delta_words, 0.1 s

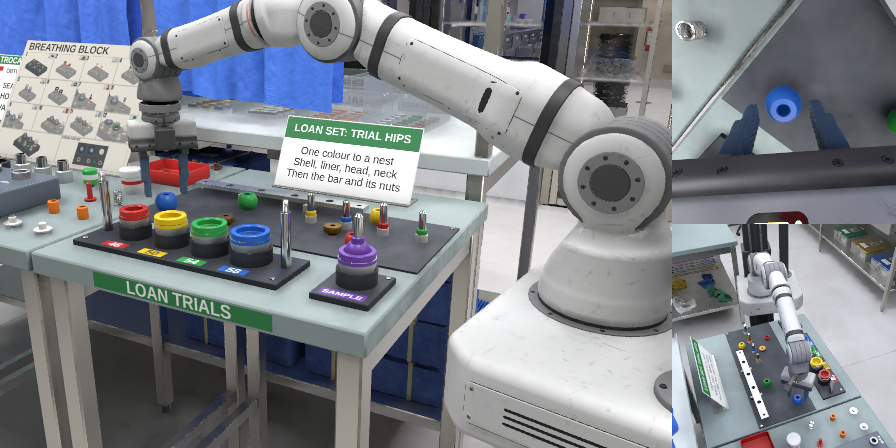R -297 314 1111, 0 100 0, 92 0 38, 51. Camera 359, 1 32 95, 100 -2 0

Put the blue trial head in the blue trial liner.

R down 9
